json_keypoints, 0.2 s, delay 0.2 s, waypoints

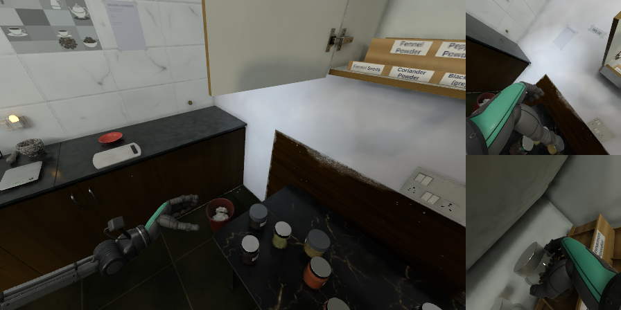R 398 -863 1567, 81 -59 -4, -59 -81 3, 74, tips 14 2 124, 20 91 125, 4 91 125, -13 90 122, -28 89 109. L 426 116 1077, 18 -97 -16, -98 -18 0, 90, tips 15 6 124, 21 -99 125, 4 -99 125, -13 -99 122, -27 -98 106. Base. Head 0 36. Camera 89 -1 1530, 81 0 -58, 0 -100 0
{"right": {"points": [301.3, -792.0, 1571.1, 425.8, -825.0, 1565.3, 370.3, -900.8, 1568.0], "thumb": [13.9, 2.3, 124.4], "index": [20.3, 91.3, 125.4], "middle": [3.6, 91.3, 125.3], "ring": [-12.7, 90.2, 121.8], "little": [-27.6, 88.8, 108.7]}, "left": {"points": [404.5, 232.1, 1095.7, 371.8, 105.6, 1076.8, 480.2, 125.5, 1077.3], "thumb": [15.3, 6.1, 124.4], "index": [21.0, -99.2, 125.3], "middle": [4.2, -99.1, 124.8], "ring": [-13.0, -99.3, 121.6], "little": [-27.4, -98.0, 105.6]}, "base": [0.0, 0.0, 0.000], "head": [-0.001, 0.620]}

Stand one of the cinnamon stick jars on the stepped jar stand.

{"right": {"points": [302.6, -793.3, 1572.0, 422.6, -831.9, 1562.5, 375.8, -896.1, 1565.0], "thumb": [16.1, 47.4, 117.4], "index": [21.3, 63.3, 123.4], "middle": [4.2, 77.5, 124.4], "ring": [-11.5, 82.2, 121.8], "little": [-27.6, 89.2, 108.7]}, "left": {"points": [404.2, 232.6, 1095.8, 371.4, 106.0, 1077.0, 479.9, 125.9, 1077.5], "thumb": [15.4, 6.5, 123.9], "index": [21.0, -99.0, 125.2], "middle": [4.2, -99.7, 124.8], "ring": [-13.0, -99.4, 121.6], "little": [-27.7, -99.2, 105.1]}, "base": [0.0, 0.1, 0.001]}
